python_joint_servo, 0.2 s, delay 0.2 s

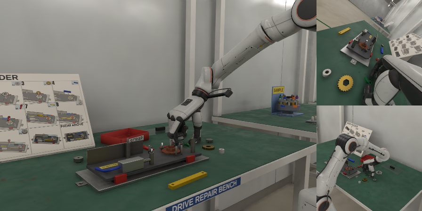R joints -19 30 92 24 72 -126, 559 319 -5, -1 1 -100, -21 98 1, 13, tips 25 43 153, 25 94 154, 9 62 101, -14 58 89, -30 56 80. Torso joints 367. Camera -282 726 259, 94 -33 -12, -33 -94 0
arm.servo_j([-0.334, 0.530, 1.607, 0.418, 1.251, -2.199])
arm.gripper.move(0.013)
arm.move_thumb(0.025, 0.043, 0.153)
arm.move_index(0.025, 0.094, 0.154)
arm.move_middle(0.009, 0.062, 0.101)
arm.move_ring(-0.014, 0.058, 0.089)
arm.move_little(-0.030, 0.056, 0.080)
torso.move(0.367)

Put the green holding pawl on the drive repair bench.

arm.servo_j([-0.335, 0.499, 1.590, 0.384, 1.292, -2.176])
arm.gripper.move(0.010)
arm.move_thumb(0.025, 0.046, 0.153)
arm.move_index(0.025, 0.091, 0.154)
arm.move_middle(0.009, 0.062, 0.093)
arm.move_ring(-0.014, 0.059, 0.083)
arm.move_little(-0.030, 0.058, 0.075)
